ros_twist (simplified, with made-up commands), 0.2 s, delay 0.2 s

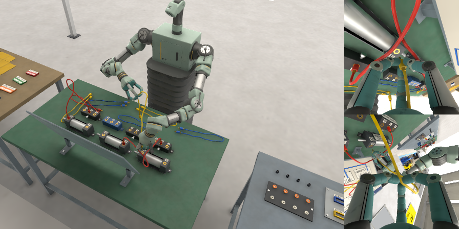R 450 -30 280, 34 87 -34, -36 46 81, 7, tips 0 -12 132, 10 4 132, -10 6 133. L 652 114 119, 7 -32 -95, 96 -23 14, 9, tips 0 12 145, 10 -6 146, -12 -8 146. Base. Camera 1334 586 1234, -64 -28 -71, -45 89 6

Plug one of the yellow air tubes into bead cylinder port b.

right_twist: {linear: {x: 0.000, y: 0.000, z: 0.000}, angular: {x: 0.00, y: 0.00, z: 0.00}}
right_gripper: {position: 0.000}
right_thumb: {thumb_x: 0.000, thumb_y: 0.000, thumb_z: 0.000}
right_index: {index_x: 0.000, index_y: 0.000, index_z: 0.000}
right_middle: {middle_x: 0.000, middle_y: 0.000, middle_z: 0.000}
left_twist: {linear: {x: 0.000, y: 0.000, z: 0.000}, angular: {x: 0.00, y: 0.00, z: 0.00}}
left_gripper: {position: 0.024}
left_thumb: {thumb_x: 0.000, thumb_y: 0.000, thumb_z: 0.000}
left_index: {index_x: 0.000, index_y: 0.000, index_z: 0.000}
left_middle: {middle_x: 0.000, middle_y: 0.000, middle_z: 0.000}
cmd_vel: {linear: {x: 0.000, y: 0.000}, angular: {z: 0.00}}
